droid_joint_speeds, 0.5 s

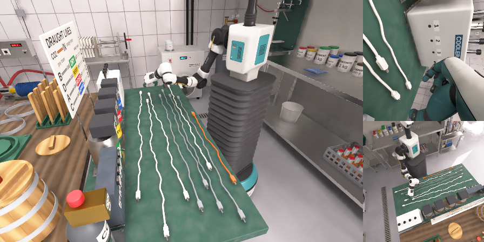R joints 10 19 106 -31 -90 3, 410 -469 913, -29 -63 -72, 91 -41 -1, 38, tips 15 10 124, 15 82 125, 6 44 75, -10 41 66, -21 39 60. Torso joints 344. Base. Camera 996 664 1444, -51 -66 -56, -79 61 -1

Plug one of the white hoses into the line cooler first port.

[0.20, -0.23, -0.40, -0.22, 0.22, 0.05, 0.83, 0.000, 0.021, 0.000, 0.000, -0.023, -0.001, 0.000, 0.002, -0.002, 0.000, 0.000, 0.000, 0.000, 0.000, 0.000, 0.000, 0.000, 0.000, 0.000]
